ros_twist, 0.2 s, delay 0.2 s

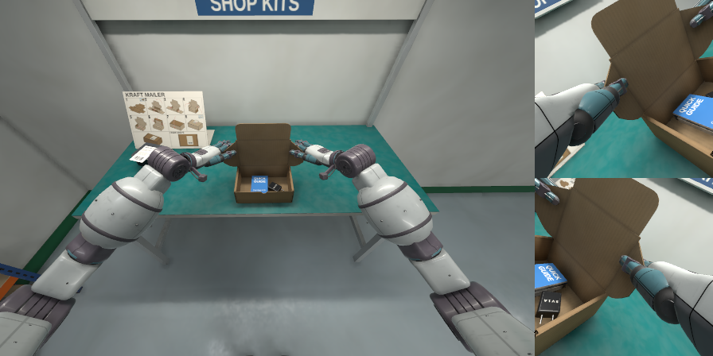R 733 -172 911, 25 13 -96, 87 40 28, 36, tips 75 128 91, 37 177 119, 6 190 126. L 725 205 914, 26 -11 -96, -89 35 -28, 35, tips 74 -127 92, 37 -176 120, 6 -189 126. Base. Head 0 48. Camera 187 0 1456, 67 0 -74, 0 -100 0

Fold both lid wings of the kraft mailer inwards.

right_twist: {linear: {x: -0.032, y: 0.059, z: -0.004}, angular: {x: 0.03, y: -0.15, z: -0.70}}
right_gripper: {position: 0.034}
right_thumb: {thumb_x: -0.011, thumb_y: 0.002, thumb_z: 0.001}
right_index: {index_x: -0.003, index_y: -0.005, index_z: 0.007}
right_middle: {middle_x: 0.000, middle_y: 0.000, middle_z: 0.000}
left_twist: {linear: {x: -0.034, y: -0.057, z: 0.000}, angular: {x: -0.03, y: -0.15, z: 0.72}}
left_gripper: {position: 0.034}
left_thumb: {thumb_x: 0.000, thumb_y: 0.000, thumb_z: 0.000}
left_index: {index_x: 0.000, index_y: 0.000, index_z: 0.000}
left_middle: {middle_x: 0.000, middle_y: 0.000, middle_z: 0.000}
cmd_vel: {linear: {x: 0.000, y: 0.000}, angular: {z: 0.00}}
head: {pan: 0.00, tilt: 0.00}
